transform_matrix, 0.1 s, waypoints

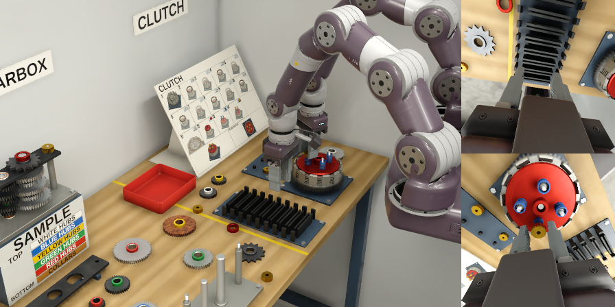R 419 -195 119, 0 0 -100, -81 59 0, 32. L 427 14 135, -1 0 -100, -14 -99 0, 45. Base. Camera -35 1343 1019, 36 -79 -50, -91 -41 0
right matrix: -0.592 -0.806 0.005 0.419 -0.806 0.592 0.001 -0.195 -0.004 -0.003 -1.000 0.119; gripper: 0.032
left matrix: 0.990 -0.138 -0.009 0.427 -0.138 -0.990 0.000 0.014 -0.008 0.001 -1.000 0.135; gripper: 0.045
base: 0.000 0.000 0.000

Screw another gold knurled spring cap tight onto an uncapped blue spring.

right matrix: -0.490 -0.872 0.001 0.430 -0.872 0.490 0.000 -0.207 0.000 0.000 -1.000 0.140; gripper: 0.034
left matrix: 0.989 -0.146 -0.002 0.427 -0.146 -0.989 -0.001 0.014 -0.002 0.002 -1.000 0.135
